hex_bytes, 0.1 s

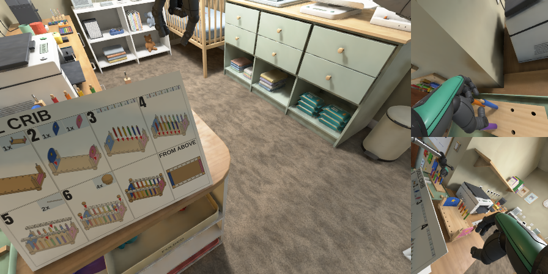R -74 134 456, -27 96 11, -88 -29 38, 34, tips 15 22 124, 24 71 125, 6 71 125, -10 40 66, -21 39 60. L -839 344 295, -1 100 0, 92 1 -40, 16, tips 17 -25 106, 17 -69 108, 6 -44 74, -10 -41 66, -22 -39 59. Base. Head 11 34. Camera 459, -3 71 71, 100 4 0

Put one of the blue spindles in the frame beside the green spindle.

800800800800800800A68800800800800800800800800800800800800800800800804804852800800800D42800800800800800800800800800800800800800800800800800800800800
